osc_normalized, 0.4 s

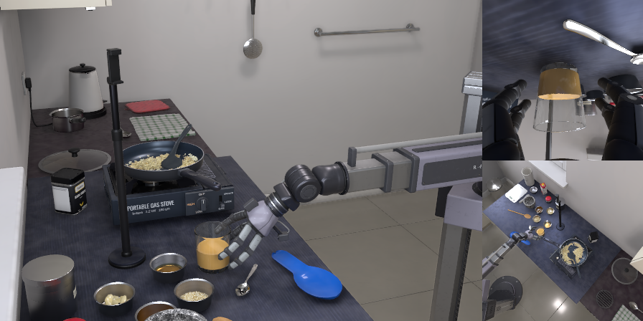R 628 -552 821, 46 -61 -65, 80 60 0, 111, tips 18 -64 147, 18 63 147, -18 63 147, -18 -63 147. Camera 1690 116 1532, -80 -47 -36, -51 86 0

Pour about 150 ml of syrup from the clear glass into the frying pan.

[0.081, -0.134, 0.017, -0.016, -0.005, 0.001, -0.72, 0.000, 0.003, 0.003, 0.000, -0.005, 0.002, 0.000, -0.005, 0.002, 0.000, 0.005, 0.002]
